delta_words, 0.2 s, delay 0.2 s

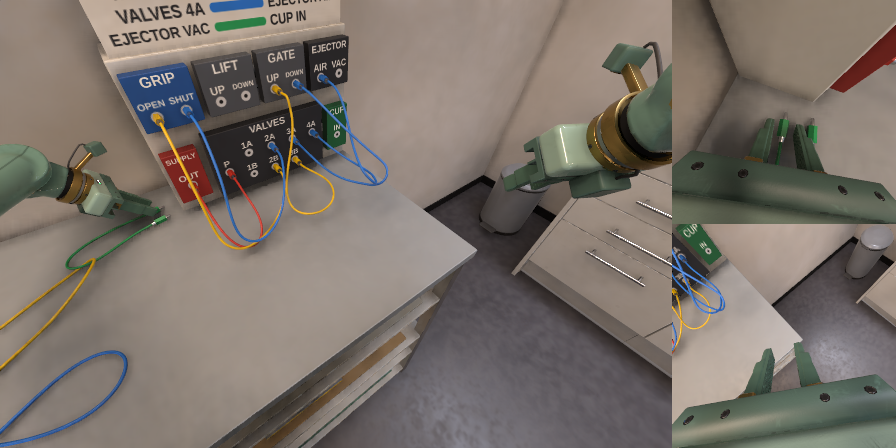R 266 240 314, -6 82 57, 99 0 10, 28. L -444 445 484, 46 78 42, 68 0 -73, 28. Base. Head 0 46. Camera 1290, 0 72 69, 100 0 0

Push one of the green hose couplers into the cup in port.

R right 0 L down 9 near 1 tipaway 0 B500500500 E500499
